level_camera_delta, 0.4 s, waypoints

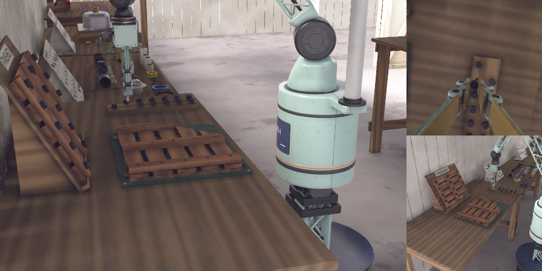R -292 513 2023, -1 100 0, -23 0 97, 20. Base. Camera 613, 0 33 94, 100 1 0

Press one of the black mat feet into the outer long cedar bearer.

R556484360500500500480 B500500500
